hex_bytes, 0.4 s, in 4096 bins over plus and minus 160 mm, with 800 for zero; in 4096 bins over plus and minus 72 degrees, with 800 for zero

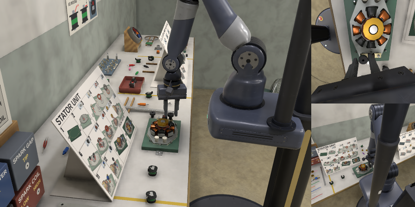R 73 616 1116, 0 100 0, -99 0 -13, 31. Base. Camera 1483, 1 46 89, 100 -2 0

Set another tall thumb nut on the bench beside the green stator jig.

8028047FD7FC804DB0B8D800800800
